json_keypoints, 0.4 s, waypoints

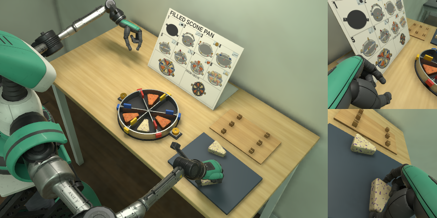R 550 -427 891, 7 -1 -100, 100 -4 8, 42, tips 15 9 125, 15 87 126, 7 43 72, -10 40 64, -21 39 58. L 616 283 983, -31 -60 -74, -90 44 2, 9, tips 15 -30 124, 16 -64 125, 6 -43 74, -10 -40 66, -21 -39 60. Base. Camera 64 -899 2002, 35 57 -75, 86 -51 1
{"right": {"points": [541.3, -426.5, 1011.1, 519.7, -426.0, 889.1, 581.0, -428.4, 893.7], "thumb": [15.3, 8.6, 124.6], "index": [14.9, 87.0, 125.6], "middle": [6.5, 43.3, 71.9], "ring": [-10.0, 40.0, 64.2], "little": [-21.1, 39.4, 58.0]}, "left": {"points": [652.8, 355.1, 1071.0, 602.6, 289.1, 983.1, 628.7, 276.4, 982.4], "thumb": [15.1, -29.6, 124.0], "index": [15.5, -64.0, 125.1], "middle": [6.5, -43.2, 74.0], "ring": [-9.8, -40.3, 66.2], "little": [-21.0, -38.7, 59.8]}, "base": [0.0, 0.0, 0.000]}

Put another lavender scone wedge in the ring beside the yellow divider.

{"right": {"points": [541.5, -426.6, 1014.1, 527.9, -426.5, 892.7, 573.2, -428.2, 896.2], "thumb": [15.3, 12.0, 124.6], "index": [14.9, 84.1, 125.7], "middle": [6.5, 43.3, 68.8], "ring": [-10.0, 40.5, 61.8], "little": [-21.0, 40.4, 55.7]}, "left": {"points": [652.8, 355.2, 1071.0, 602.6, 289.1, 983.1, 628.7, 276.5, 982.4], "thumb": [15.6, -29.1, 124.0], "index": [16.0, -64.0, 125.5], "middle": [6.4, -43.5, 73.8], "ring": [-9.9, -40.3, 66.2], "little": [-20.7, -38.6, 59.9]}, "base": [0.0, 0.1, 0.000]}
